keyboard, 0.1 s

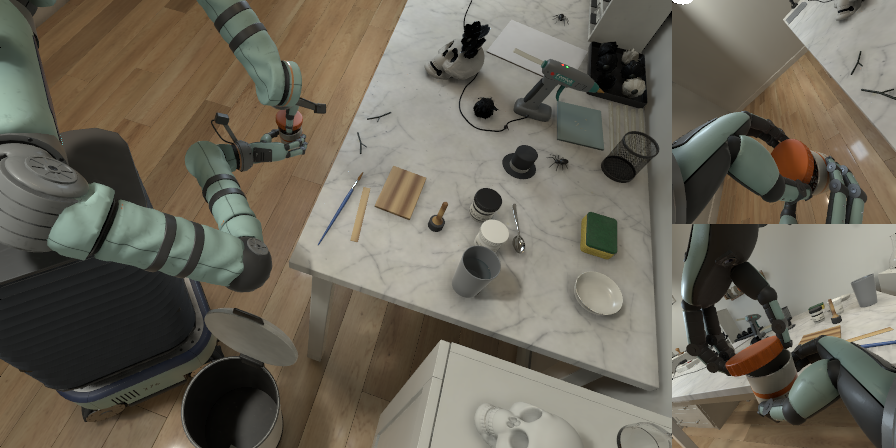R -49 770 730, 41 29 86, 91 -7 -41, 44, tips 13 12 104, 17 69 106, 2 69 106. L -46 722 735, 0 100 0, -3 0 -100, 51, tips 11 -6 105, 19 -69 105, 4 -71 105. Camera 1593, 6 84 54, 100 -7 0

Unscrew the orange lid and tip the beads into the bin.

R> x15 L> x15
